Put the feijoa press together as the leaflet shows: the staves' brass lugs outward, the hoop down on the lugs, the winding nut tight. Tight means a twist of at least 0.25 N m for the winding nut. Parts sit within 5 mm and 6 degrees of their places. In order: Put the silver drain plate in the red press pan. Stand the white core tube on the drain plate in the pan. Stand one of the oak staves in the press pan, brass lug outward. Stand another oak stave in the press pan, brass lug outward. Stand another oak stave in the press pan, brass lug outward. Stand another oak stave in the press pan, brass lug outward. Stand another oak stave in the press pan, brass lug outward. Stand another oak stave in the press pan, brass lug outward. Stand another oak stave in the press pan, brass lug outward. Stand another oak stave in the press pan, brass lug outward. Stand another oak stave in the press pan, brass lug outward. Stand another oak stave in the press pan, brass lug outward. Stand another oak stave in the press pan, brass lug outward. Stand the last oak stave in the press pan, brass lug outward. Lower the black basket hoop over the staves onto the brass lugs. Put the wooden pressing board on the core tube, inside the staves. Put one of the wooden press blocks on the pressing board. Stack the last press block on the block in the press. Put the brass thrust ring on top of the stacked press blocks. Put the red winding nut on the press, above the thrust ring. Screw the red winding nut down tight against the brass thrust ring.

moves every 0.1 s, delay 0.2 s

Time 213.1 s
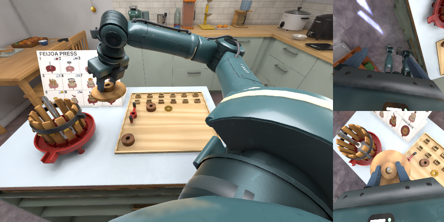C541 R444565363459587528556499583040e538537359 L390545253500600500565500576110e392502180 E450541

R481489492
R489494495
R495497499
hold
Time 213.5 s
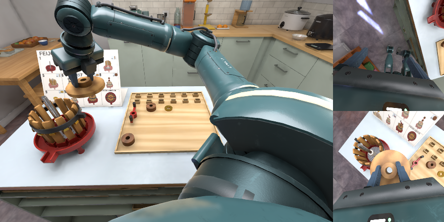C541 R431557358460587530559499580040e522532358 L390544253500600500565500576110e391502180 E450541

hold
hold
R500500499500501500500 B502502500
B508508500
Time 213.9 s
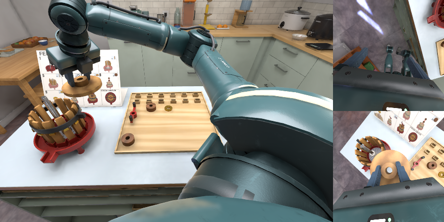C541 R429557358460587530559499580040e521532358 L390544253500600500565500576110e391502180 E450541

B516515500
B524522501
B529527501
B532530501
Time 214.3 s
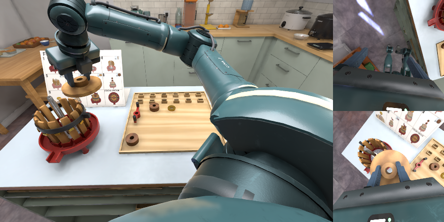C541 R429556358460586531560499580040e522532358 L390544253500600500565500576110e393502180 E450541

B532531500
B529528500
B524524500
B518517501
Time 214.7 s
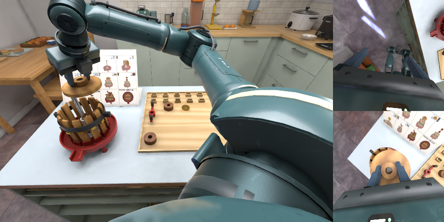C541 R429557358460587531560499580040e523531358 L390544253500600500565500576110e394502180 E450541

B510509501
hold
hold
hold
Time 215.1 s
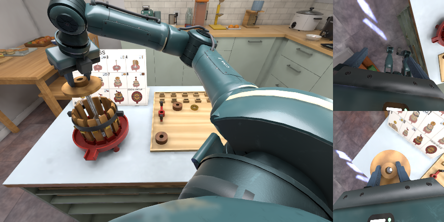C541 R430557358461587531560499580040e521531358 L390544253501600500565499576110e392502180 E450541

hold
hold
hold
hold
